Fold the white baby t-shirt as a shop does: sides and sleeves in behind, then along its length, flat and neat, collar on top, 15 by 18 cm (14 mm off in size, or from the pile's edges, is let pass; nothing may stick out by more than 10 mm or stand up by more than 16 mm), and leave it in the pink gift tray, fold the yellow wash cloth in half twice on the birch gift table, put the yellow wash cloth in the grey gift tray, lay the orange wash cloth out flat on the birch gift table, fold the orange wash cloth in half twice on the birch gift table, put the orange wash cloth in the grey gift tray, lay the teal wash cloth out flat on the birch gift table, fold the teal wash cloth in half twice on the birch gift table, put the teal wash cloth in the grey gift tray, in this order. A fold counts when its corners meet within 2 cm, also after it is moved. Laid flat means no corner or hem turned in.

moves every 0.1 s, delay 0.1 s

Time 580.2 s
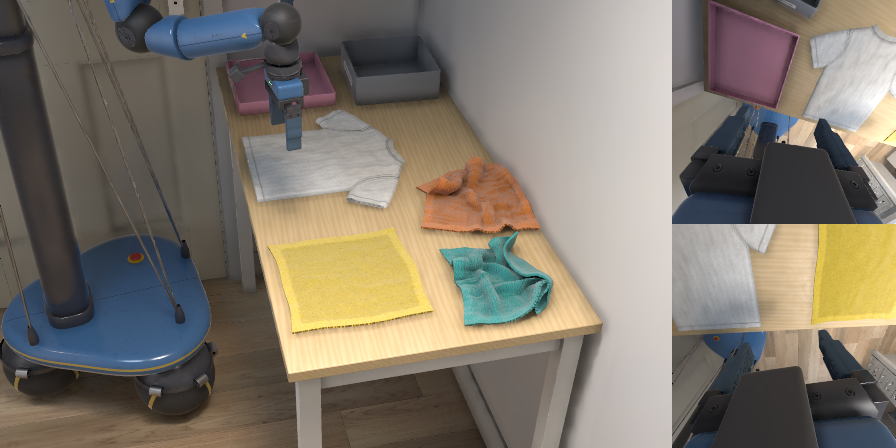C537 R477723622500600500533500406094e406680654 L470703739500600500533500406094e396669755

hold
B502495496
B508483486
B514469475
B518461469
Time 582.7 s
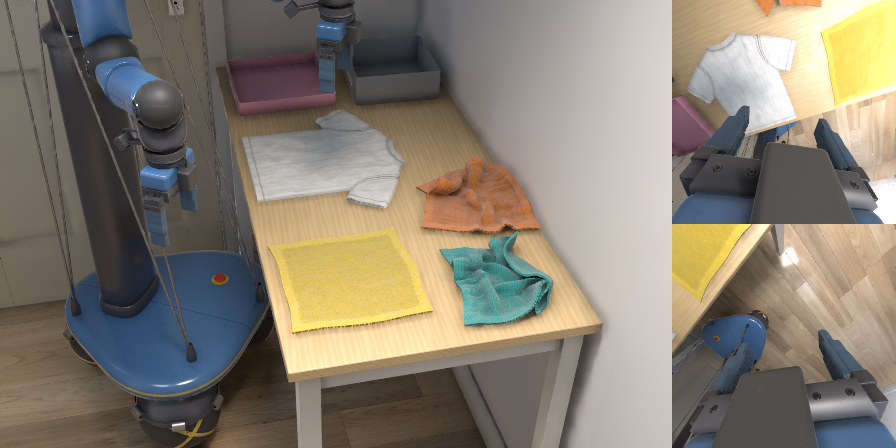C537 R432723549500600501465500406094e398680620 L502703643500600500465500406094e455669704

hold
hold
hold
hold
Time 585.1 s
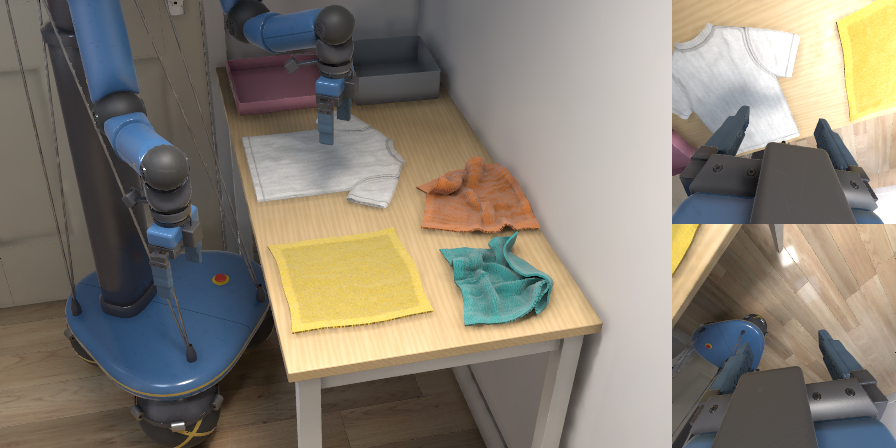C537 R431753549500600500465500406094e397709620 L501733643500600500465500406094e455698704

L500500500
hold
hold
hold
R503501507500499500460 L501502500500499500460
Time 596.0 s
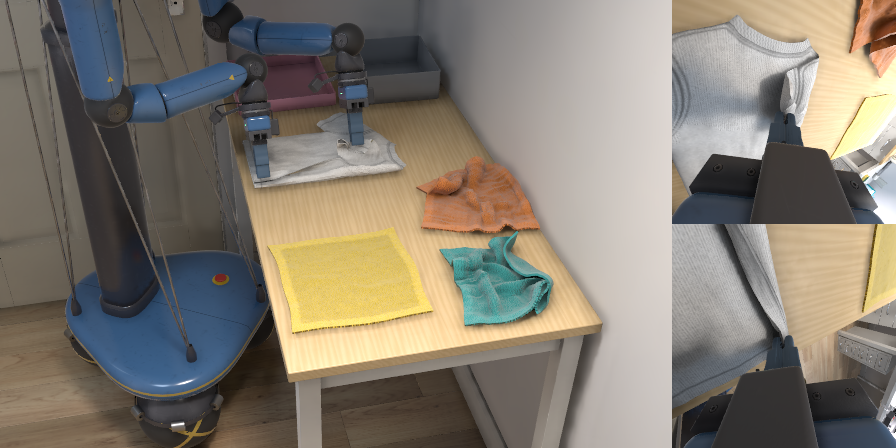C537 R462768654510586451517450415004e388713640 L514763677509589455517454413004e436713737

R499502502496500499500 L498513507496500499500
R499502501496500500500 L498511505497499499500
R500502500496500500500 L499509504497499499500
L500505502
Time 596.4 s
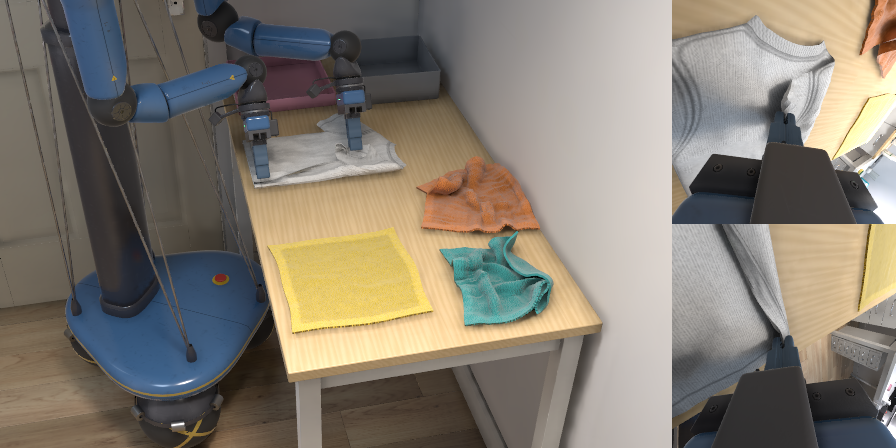C537 R461769654511583445517444419004e389713641 L513768680510586450517449416004e433713738

R500500501
L500500500
hold
R500500500500500500520 L500500500500500500520
R500499501 L500499501
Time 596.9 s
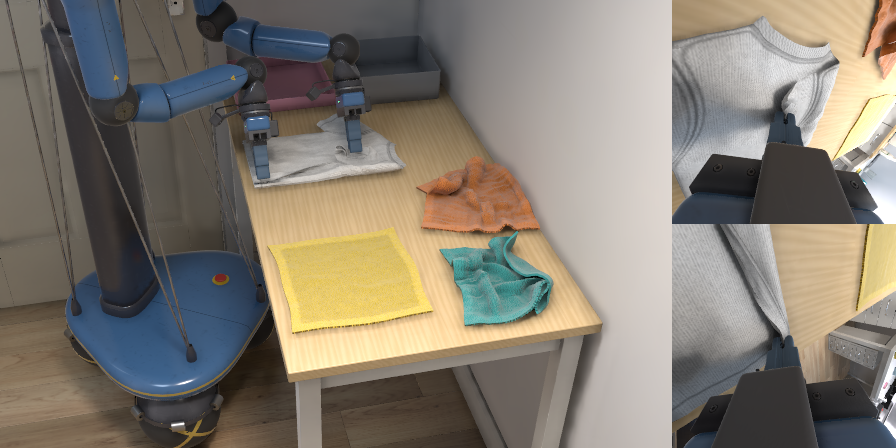C537 R461770654511582444516443420004e390713641 L513770681511585448517447417004e432713739

R499497501 L500497502
R499497502 L499497502
R500497502 L499497502
R500498502 L499498502
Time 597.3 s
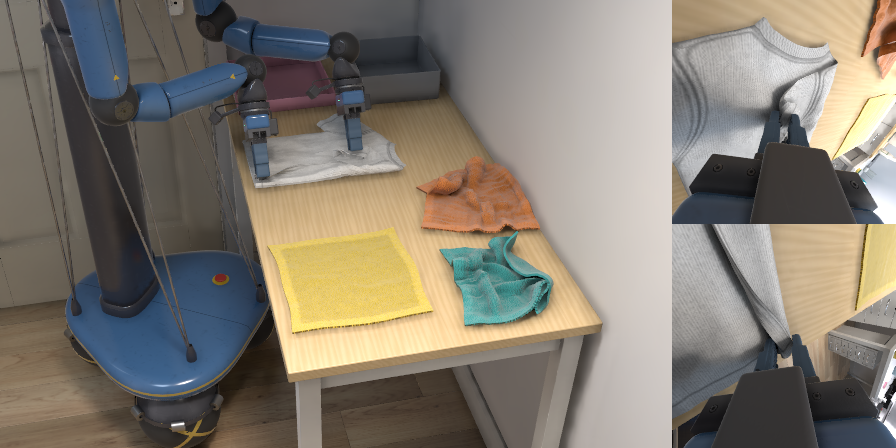C537 R461769655511582444517443420024e390713641 L513769682511585448517447417022e432713739

R499499502 L499499503
R498498508 L498499508
R497496514 L497497514
R497494516501500500500 L497495518
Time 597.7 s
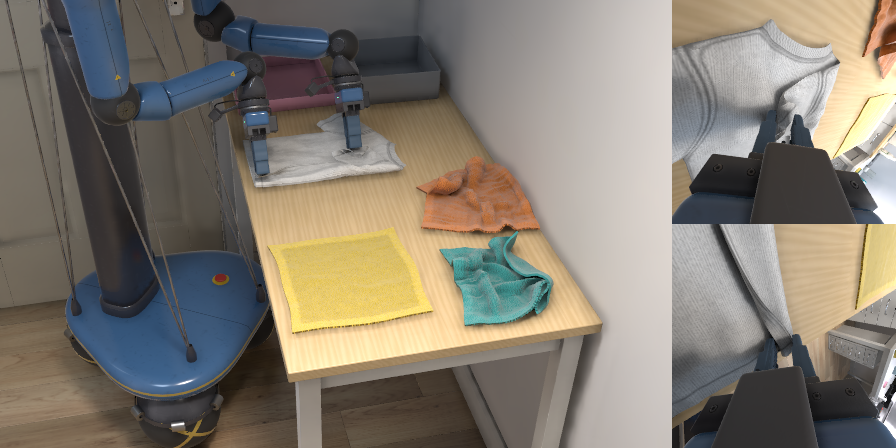C537 R460768659511582444516443420024e391713643 L512768685511585448517447417024e430713740

R498495511 L496494520
L497495513500501500500
L499498504
R500500499 L500500500500500500500
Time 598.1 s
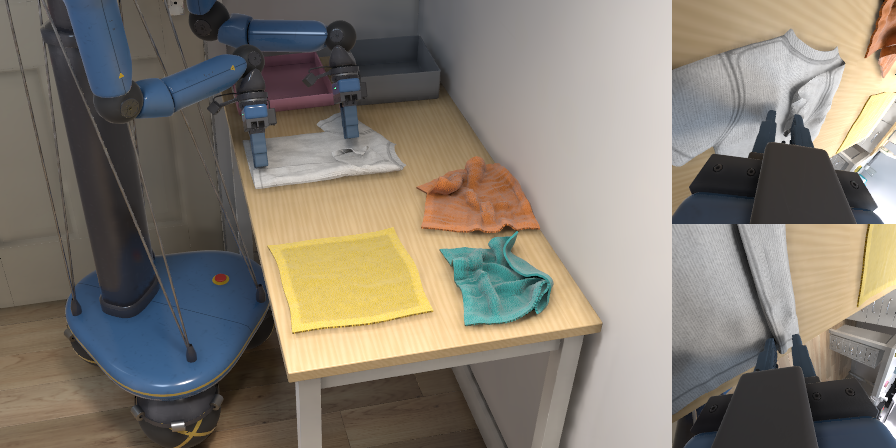C537 R460766662511582444516443419024e392713643 L511766691510585448516447417024e428713741

hold
R500499500501500500500 L500499499
R500498500503500501500 L501498497502500500500
R501496500505500501500 L502497495503500501500
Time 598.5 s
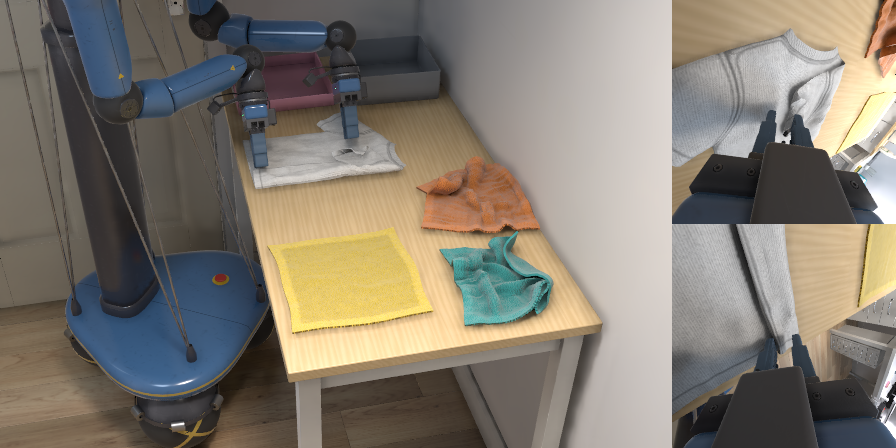C537 R460766661511583446516444419024e392713643 L511766691510585448517447417024e428713741

R502495500508500501500 L503496491505500501500
R502494500510500502500 L504496488507500502500
R503493500512500503500 L505496485509500502500
R504492501514500503500 L506497483509500502500
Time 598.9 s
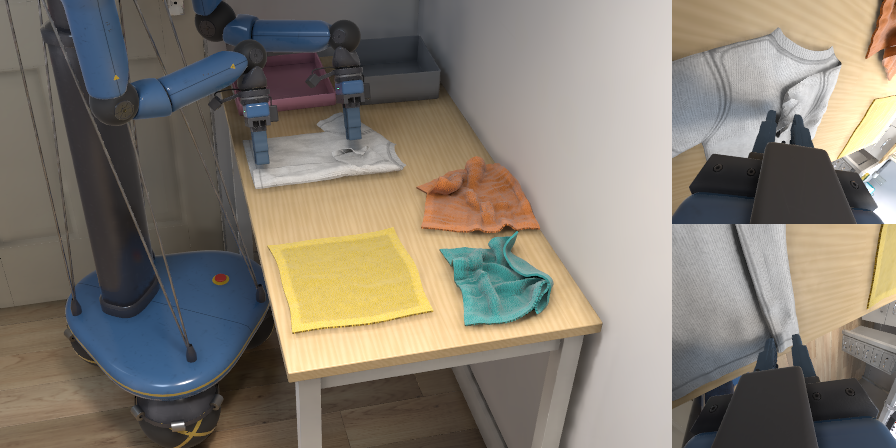C537 R461764662508591459518458411024e390713641 L513764685508590458518457411024e433713738

R504492501514501503500 L505498482509500502500
R503493501514501503500 L505499483509500502500
R503494504514500503500 L505503482509500502500
R503495507514500503500 L505507481509500502500
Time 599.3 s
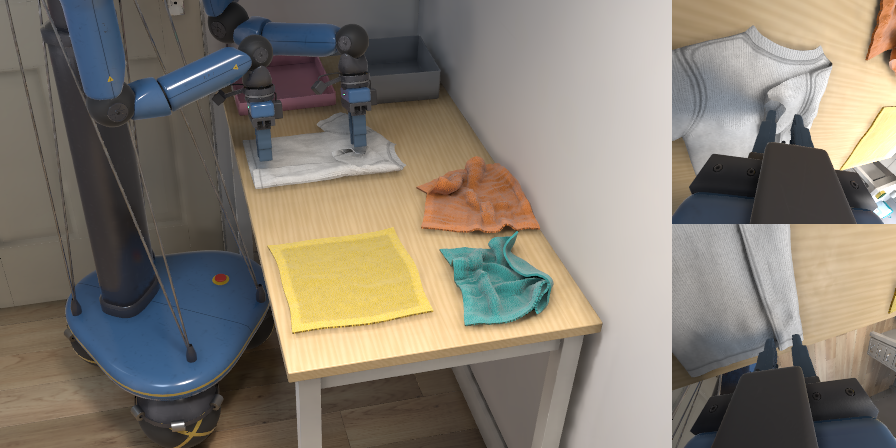C537 R462761662504597477519477404024e389713641 L515764679506595469519469407024e440712734

R503495509513500503500 L505510482508500501500
R502496509511500502500 L504513484507500501500
R501497508509500502500 L503512487505500501500
R501498507507500502500 L502509491503500501500
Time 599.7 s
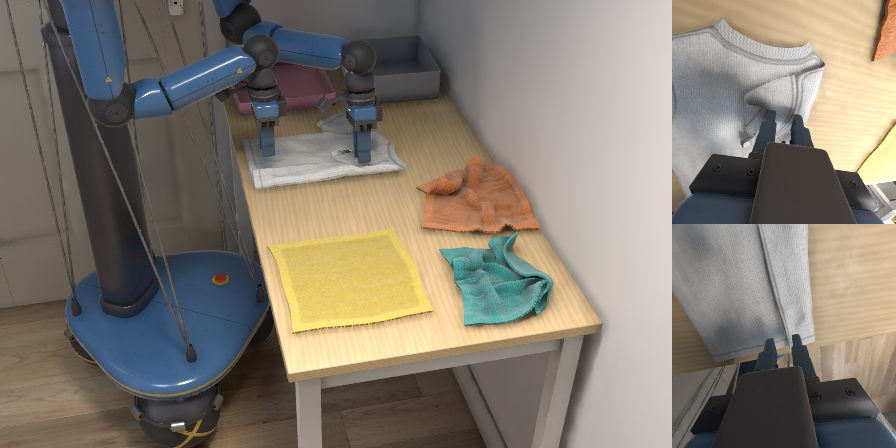C537 R463759666501600496519496402024e389713641 L517769671504598481519480404024e447710727

L500504498
L499501504
L498500509500500500500
L498500511
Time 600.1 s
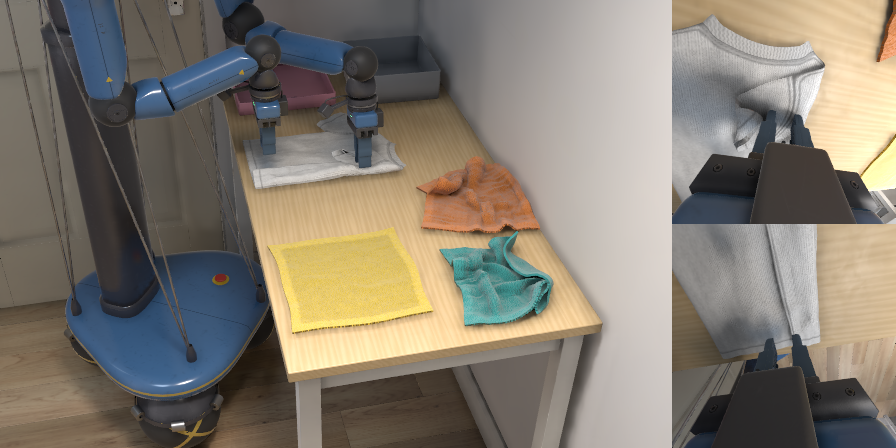C537 R464759667499600500519500402024e390713641 L517771671503598483520482404024e449709725

L497500513
L497500514
L497500514
L497499514
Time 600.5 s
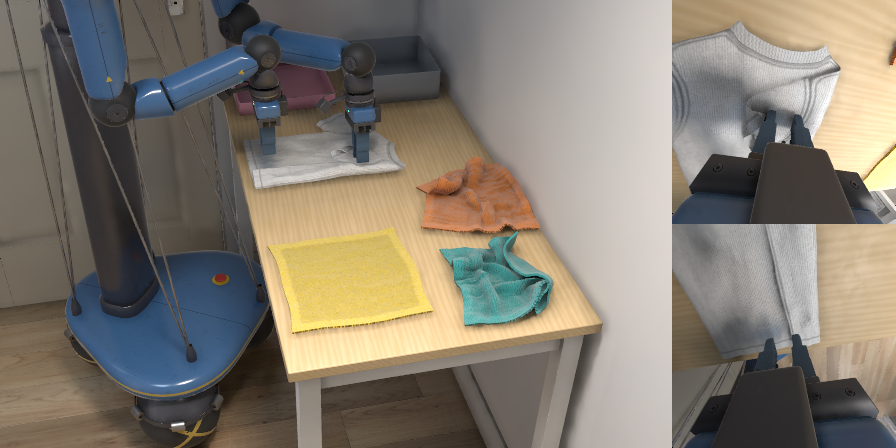C537 R464759667499600500519500402024e390713641 L516771676503598483520482404024e447710728

L496500515
L497500514
L497500514
L497500514
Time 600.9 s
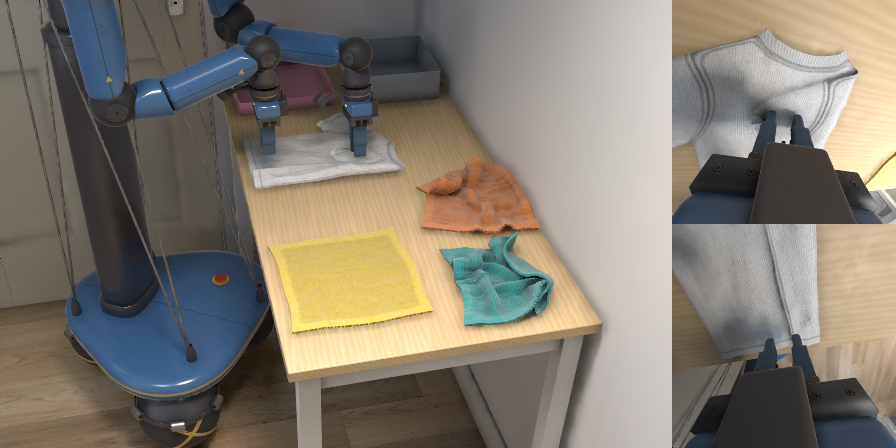C537 R464759667499600500519500402024e390713641 L515771683503598483520482404024e443711731

L497500514
L497500515
L497499515
L497499515
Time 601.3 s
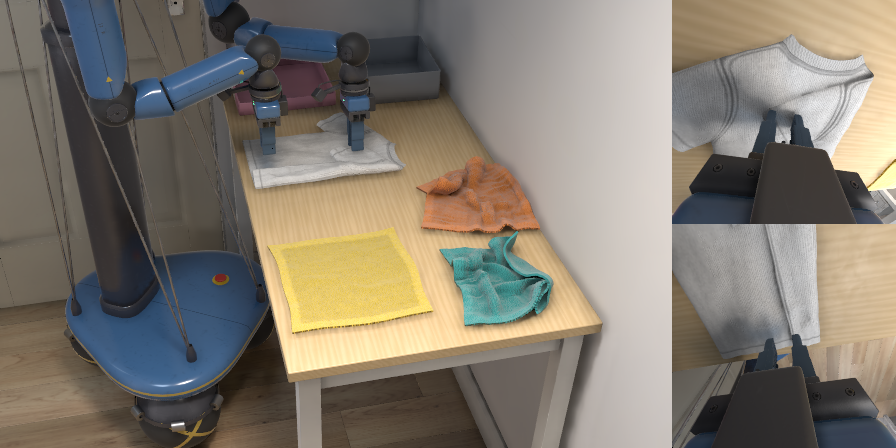C537 R464759667499600500519500402024e390713641 L514771689503598483520482404024e440712734

L497498514
L497497514
L497496512502500500500
L497495511504500501500
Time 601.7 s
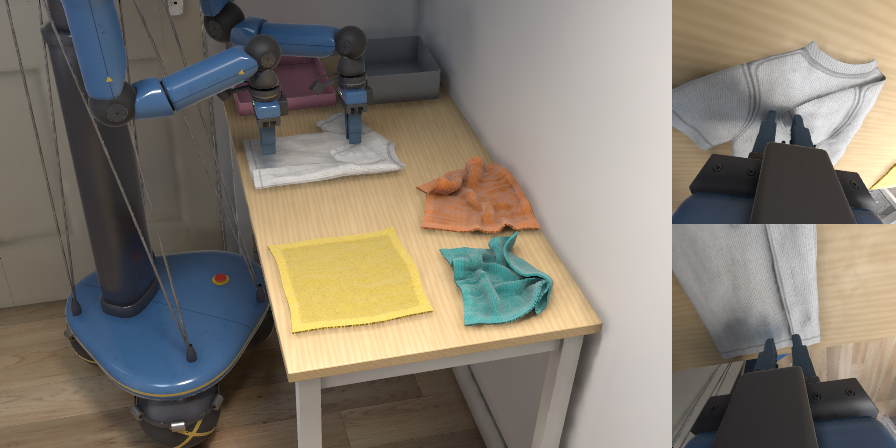C537 R464759667499600500519500402024e390713641 L512770695503598483520483403024e437713736

L498492509505500501500
L498490508506500501500
L498488508506500501500
L498486507505500501500
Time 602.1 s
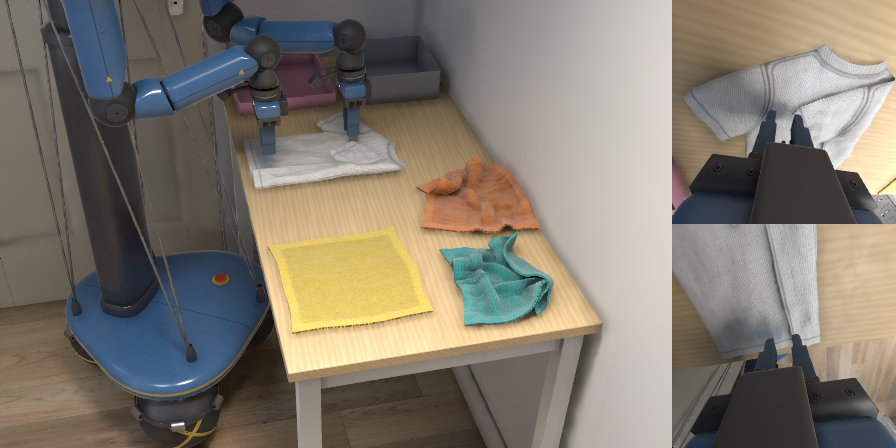C537 R464759667499600500519500402024e390713641 L511766699502600491520491402024e437713736

L498486505505500501500
L498487504505500501500
L499489503504500501500
L500492501503500501500
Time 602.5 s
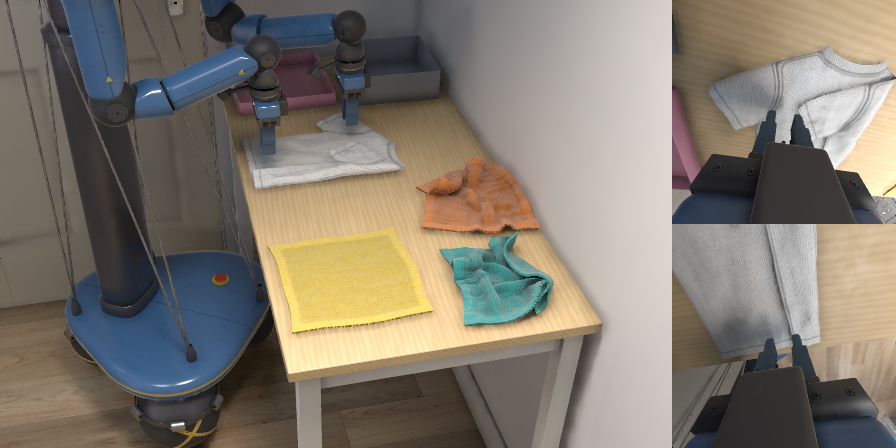C537 R464759667499600500519500402024e390713641 L510760702501600498520498402024e438713736

L500496500
L500498500
hold
hold
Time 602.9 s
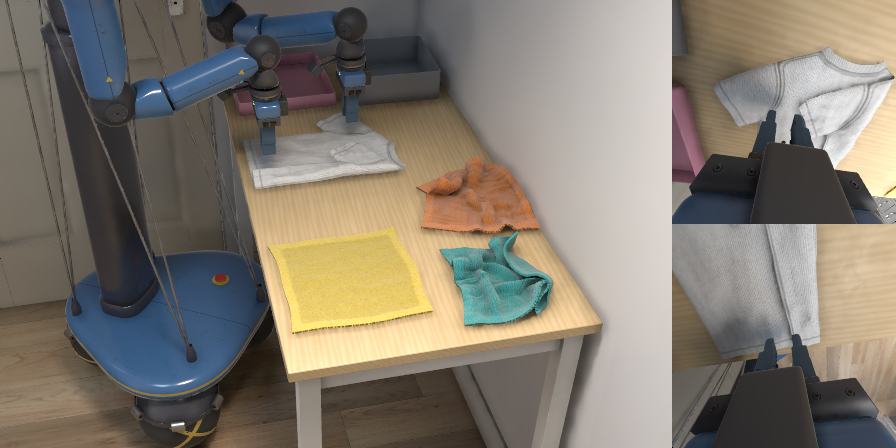C537 R464759667499600500519500402024e390713641 L511759702500600500520500402024e439712735

B500499501
B501496508
B502491521
B504485537
B506478550
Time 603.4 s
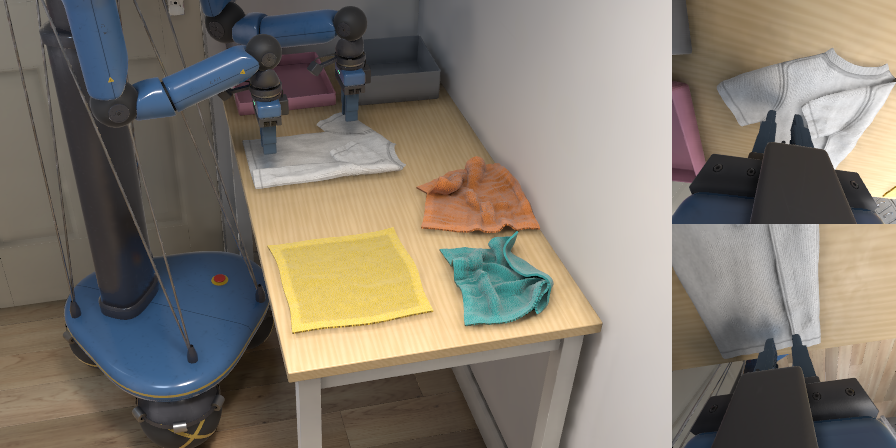C537 R464759668499600500522500402024e391713639 L510759704500600500523500403024e438712735

B508474560
B509471567
B509470570
B509470570
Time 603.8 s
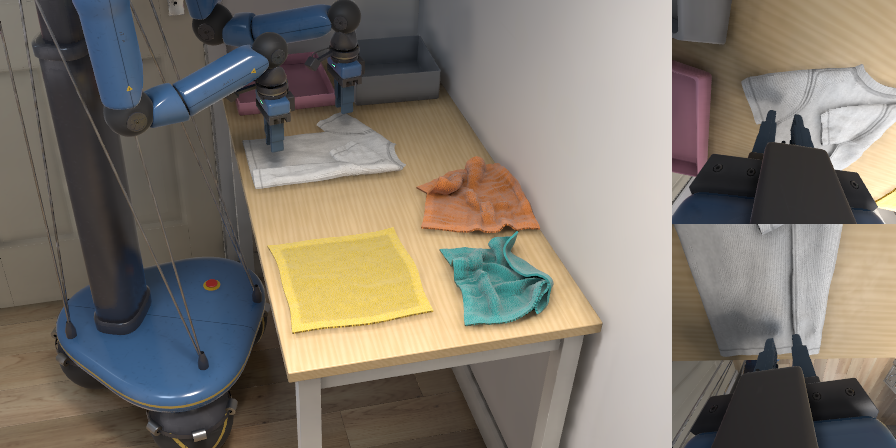C537 R468759670499600500539500408024e401713629 L507759714500600500539500408024e430712732

B509472567
B508475560
B506480549
B504485536
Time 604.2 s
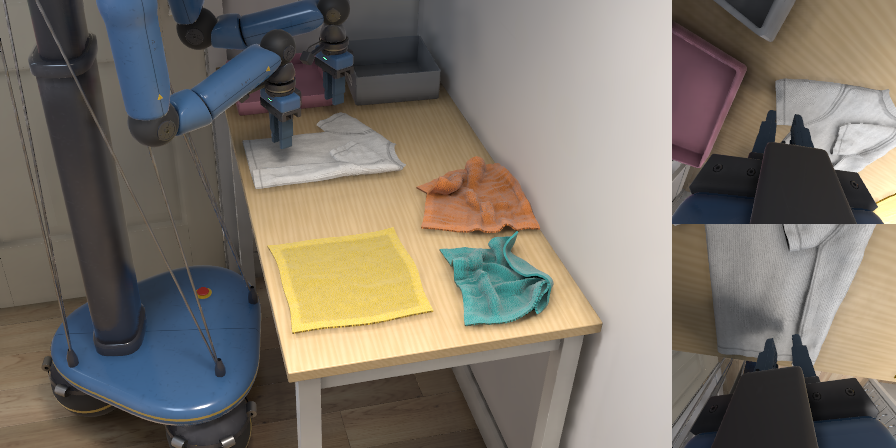C537 R472759674499600500557500418024e414713620 L501759724500600500557500418024e422712726

B502491522
L499500501
hold
hold
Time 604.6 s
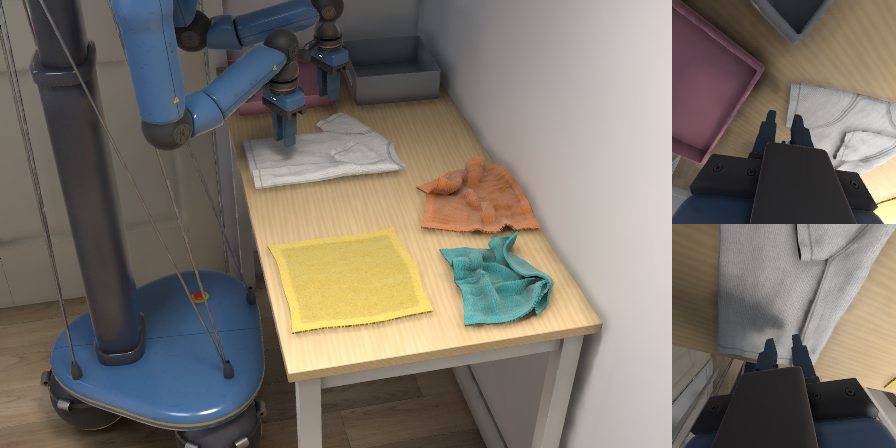C537 R473759675499600500563500422024e420713618 L498759728500600500563500422024e419712724

hold
hold
hold
R498500502500502500506 L501501499500502500506
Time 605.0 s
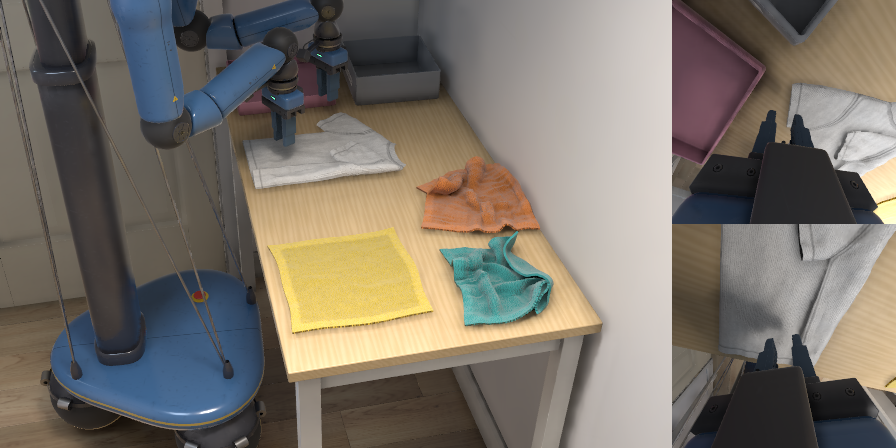C537 R473759676499600500563500422024e419713618 L498759728500600500563500422024e419712724

R495500505500505500500 L502503499500504500500
R492500508500508500500 L504504499500507500500
R489501511500511500500 L505506499500509500500
R487502513500513500500 L506507498500510500500
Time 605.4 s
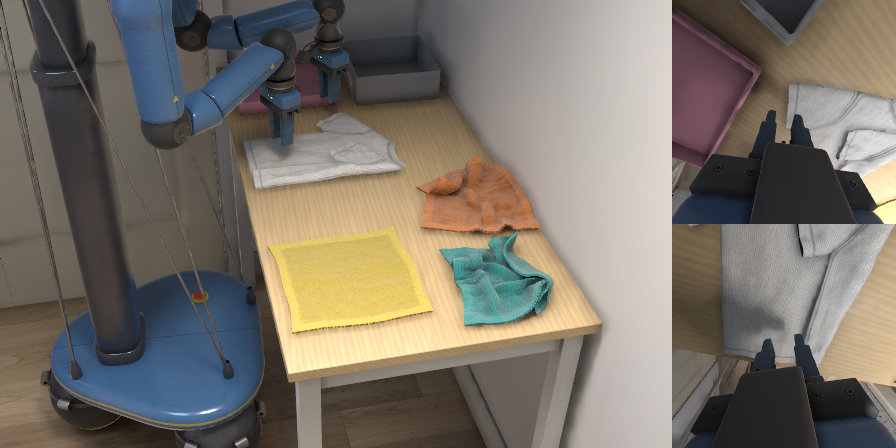C537 R471759677499600500557500418030e419713618 L499760728500600500558500419029e420712724

R486502515500514500500 L507508498500511500500
R485503516500514500500 L508508498500512500500
R484504516501514500500 L508508498500512500500
R483506516501514500500 L507508498500512500500
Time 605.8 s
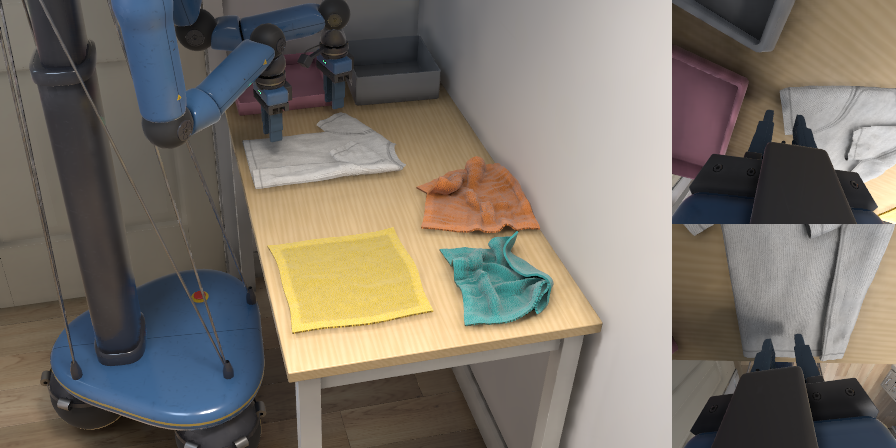C537 R464760685500600500536500407030e420713619 L502764727500600500542500409030e423712724

R484507516500513500500 L506507498500511499500
R485510516500509500500 L506506498500510499500
R486514515500505500500 L506506498500510500500
R489515512 L505505498500508500500
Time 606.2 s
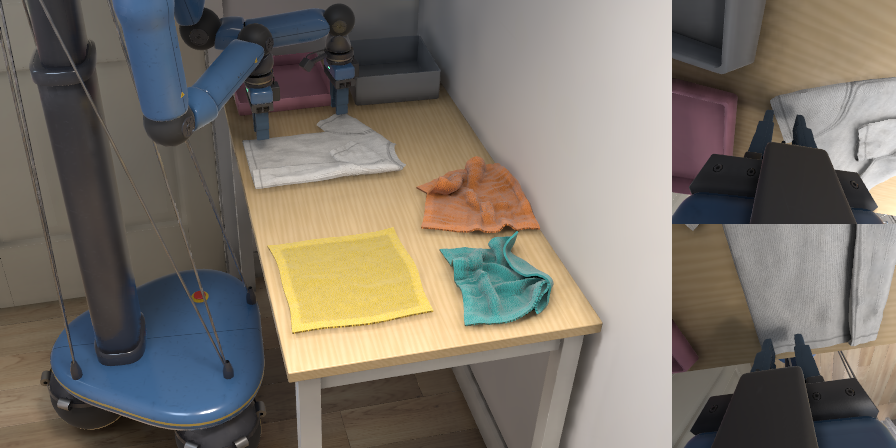C537 R458763691500600500521500402030e421713621 L505767726500600500528500404030e425711724

R492513508 L503504499500505500500
R496507504
hold
L500500500500500500500
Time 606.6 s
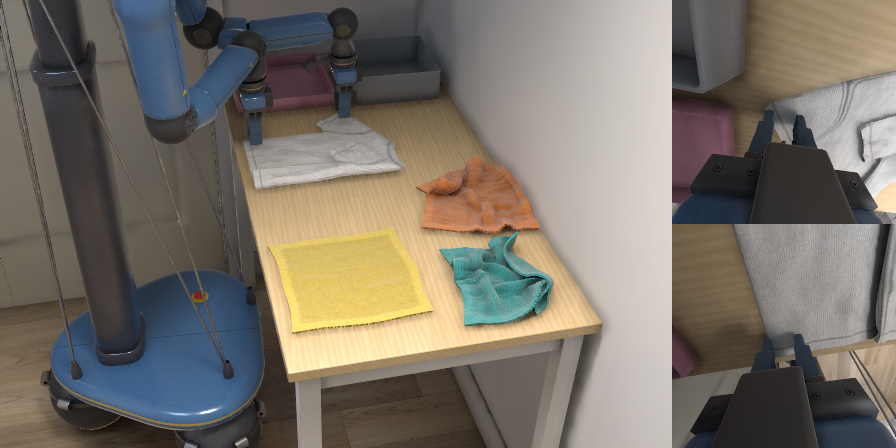C537 R454769695500600500519500402030e421713623 L506769725500600500520500402030e426711724

hold
R500500500
R500501500 L500501500
R500503500 L500503500
R500505500 L499505500
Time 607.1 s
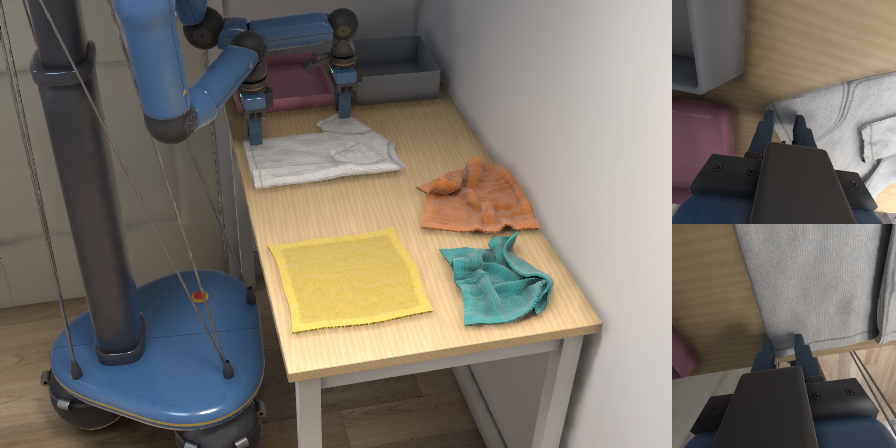C537 R454769695500600500520500402030e421713622 L506769725500600500520500402030e427711724

R500507500 L499506500
R500507500 L500507500
R500507500 L500507500
R500506500 L500505500
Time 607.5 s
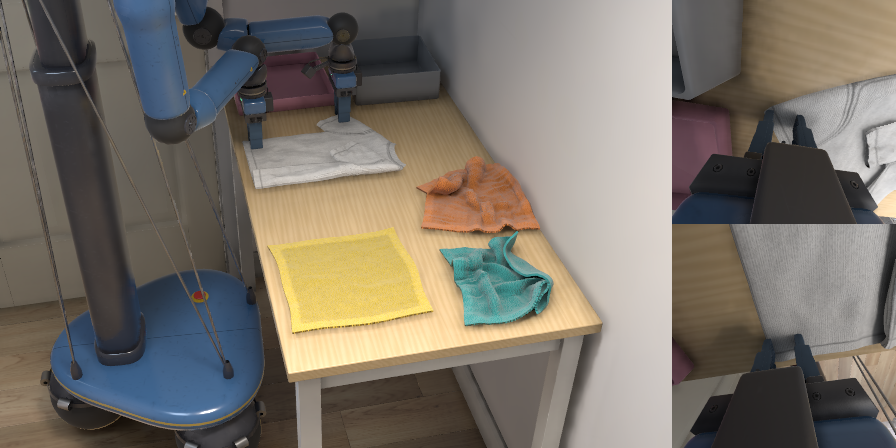C537 R454772695500600500520500402030e421713622 L506772725500600500520500402030e427711724

R499504500 L500503500
L500502500
hold
hold
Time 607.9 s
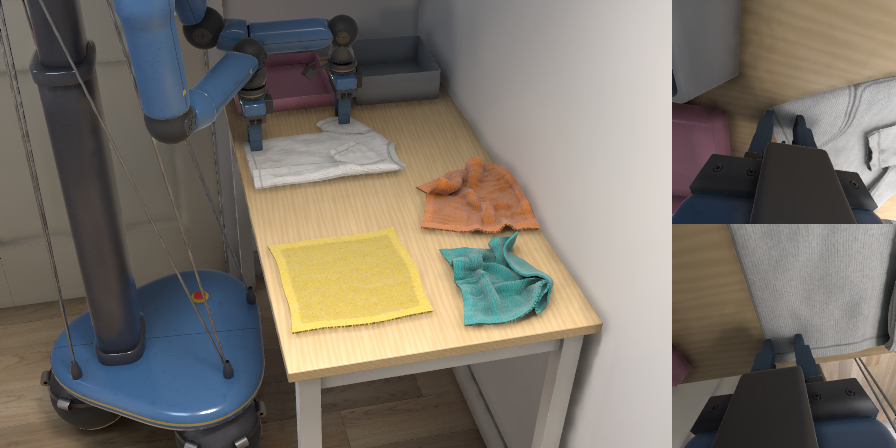C537 R454773695500600500520500402030e421713623 L506773725500600500520500402030e427711724

R500501500500500500497 L500502500500500500497
R500501500500500500508 L500502500500500500496
L500502500500500500508
hold
R500501500500500501497 L500502500500500500497
hold
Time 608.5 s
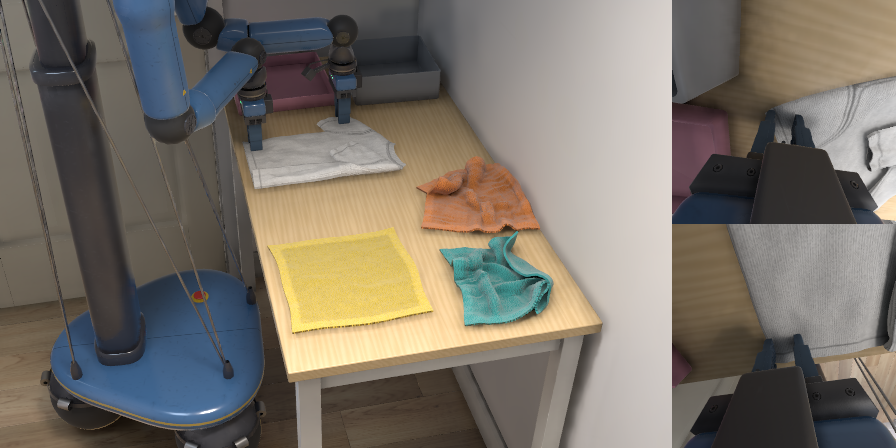C537 R454773695500600500520500402028e421713623 L506773725500600500520500402026e427711724

hold
R500502500501500500497 L499502500500500500497
hold
R500501500500500500497 L499502500500500500497
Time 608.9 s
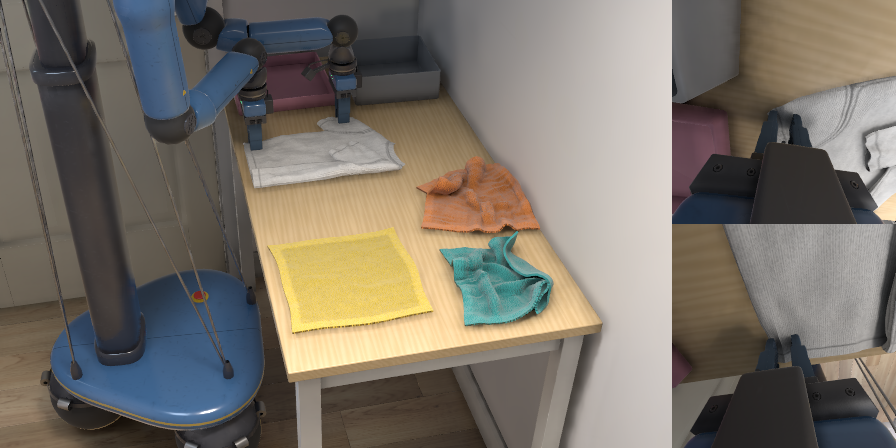C537 R454773695500600500519500402022e421713622 L506773725500600500520500402020e427711724

hold
R500502500500500500497 L500502500500500501497
hold
R500501500500500500497 L500502500500500500497
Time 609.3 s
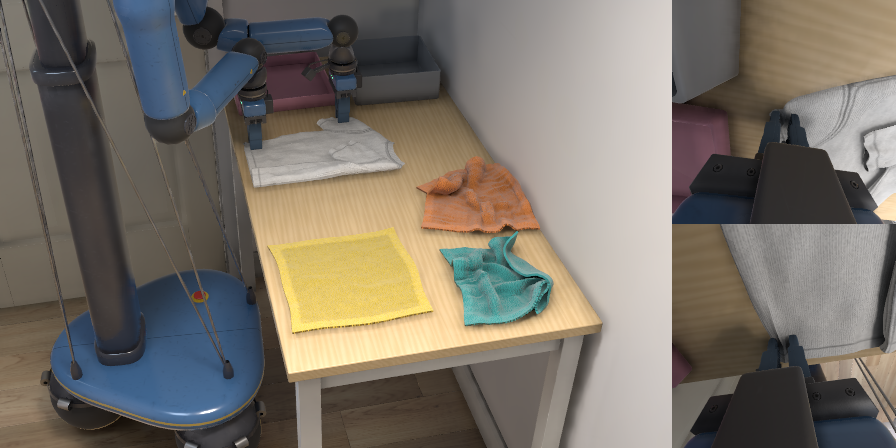C537 R454773695500600500519500402016e421713622 L506773725500600500520500402014e427711724

hold
R500502500500500500497 L499502500500500500497
hold
R500501500500500500497 L500502500500500500497
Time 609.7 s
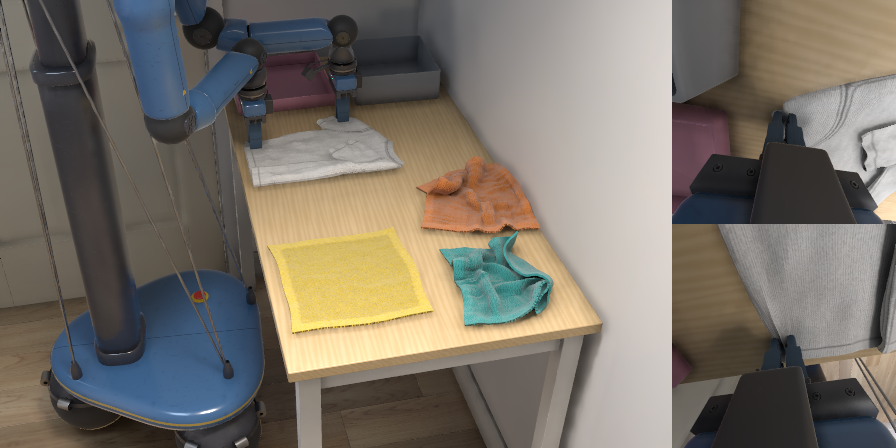C537 R454773695500600500519500402011e421713622 L506773725500600500519500402008e427711724

hold
R500502500500500500497
hold
hold
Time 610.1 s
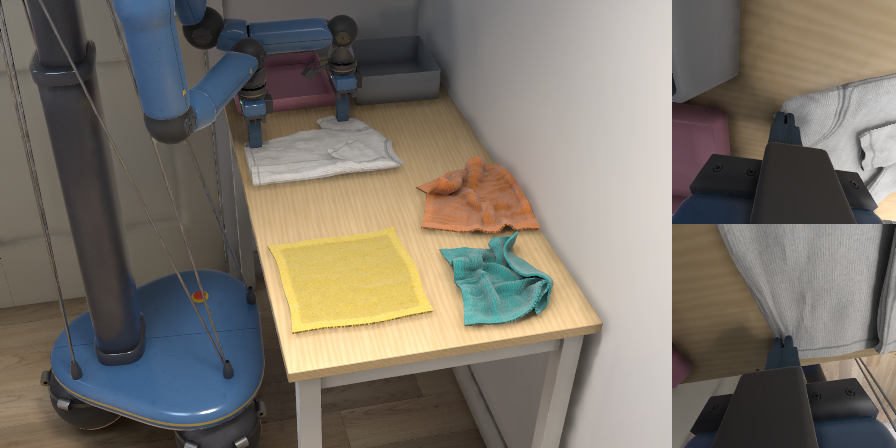C537 R454773695500600500519500402003e421713623 L506773725500600500520500402002e427711724

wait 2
R500499499501500501507 L500496499501500500497
R500497498503500501500 L500489497503500500500
R500496498504500501500 L501485494504500500500
R500496498505500501500 L501484492504500500507
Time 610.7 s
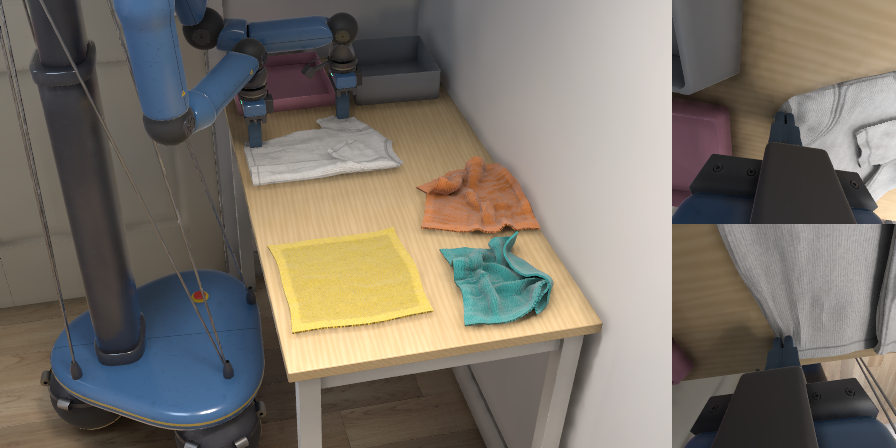C537 R454772695499600503519503402004e420713621 L507770724500600503520503402002e426711723

R500496498505500501500 L502483491505500500500
R500496498505500501500 L502482489506500500500
R501495498505500501500 L503482487506500500500
R501496497505500501500 L503484486505500500500
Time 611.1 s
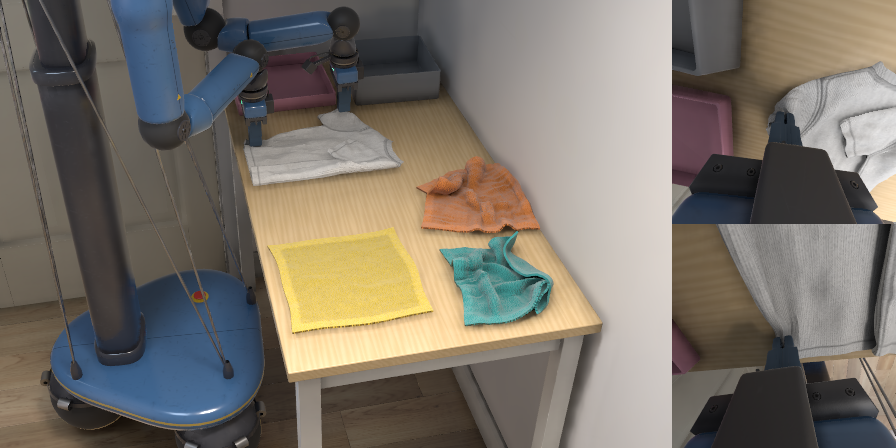C537 R454770694498599511519512403004e418713617 L508761719501599512520512403002e428710721

R501498498504500501500 L502490491503500500500
R500499499
hold
hold
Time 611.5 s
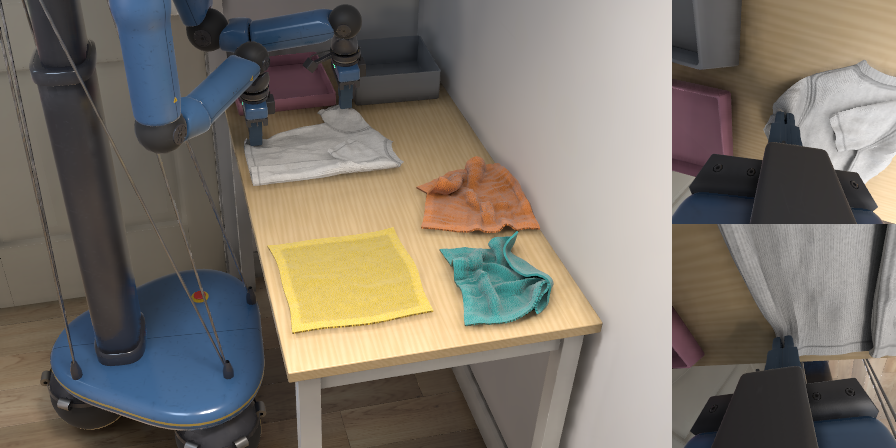C537 R455770693497599515519515403004e417713615 L508759717501599515520515403002e429710720

L500500500
R500500500
R500499499501500500500 L501496495502500500500
R501498497504500501500 L503490486505500500500
